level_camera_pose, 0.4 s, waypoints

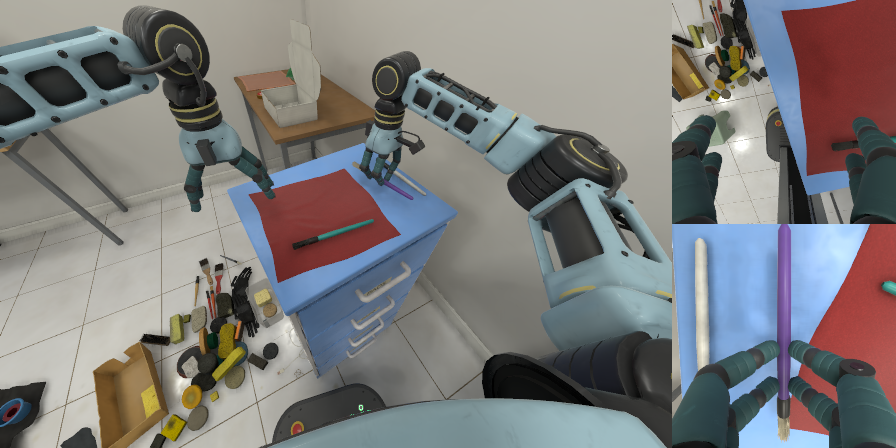R 109 351 470, 0 100 0, -72 0 -70, 6, tips 19 -11 130, 19 11 131, -19 11 131, -19 -12 130. L -194 281 323, 0 100 0, 97 0 26, 112, tips 19 66 131, 19 -66 131, -19 -66 131, -19 66 131. Base. Head -15 49. Camera 1348, 0 75 66, 100 0 0
R527588367500600500428500430006t500500500i500500500m500500500r500500500 L452570331500600500597500526112t500500500i500500500m500500500r500500500 B500500500 E500500

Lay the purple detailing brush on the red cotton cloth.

R513587351500600499480499402000t500508497i500488494m500488495r500512495
